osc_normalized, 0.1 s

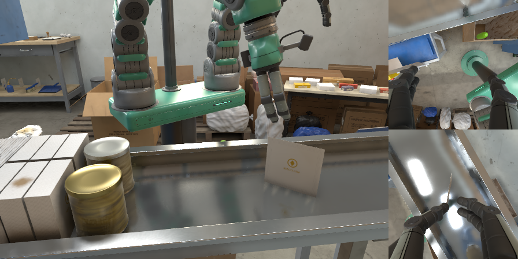R 721 -153 184, 27 16 -95, 59 -80 3, 15, tips 0 -17 145, 12 15 147, -12 15 146. L 519 124 336, 0 0 -100, -67 -74 0, 126, tips 0 75 145, 12 -74 147, -12 -74 147. Camera 1075 -569 374, -78 48 -40, 53 85 -2

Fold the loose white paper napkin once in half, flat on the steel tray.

[0.036, 0.036, -0.018, 0.025, -0.001, -0.072, 0.76, 0.000, 0.000, 0.000, 0.000, 0.000, 0.000, 0.000, 0.000, 0.000, 0.000, 0.000, 0.000, 0.000, 0.000, 0.000, -1.00, 0.000, 0.000, 0.000, 0.000, 0.000, 0.000, 0.000, 0.000, 0.000]
